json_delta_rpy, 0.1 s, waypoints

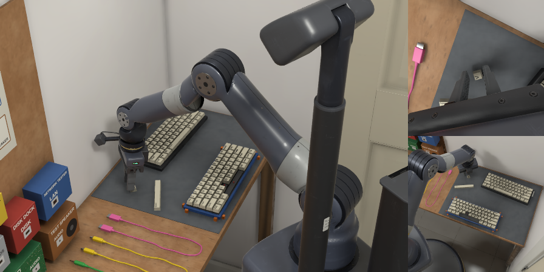R 589 244 30, 3 13 -99, 96 -27 0, 28. Base. Camera -745 835 1252, 68 -43 -59, -54 -84 -2

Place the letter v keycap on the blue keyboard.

{"arm": {"position": {"x": 0.0, "y": 0.0, "z": -4.0}}, "base": {"forward": -0.1, "left": -0.3, "turn_left": 0.0}}
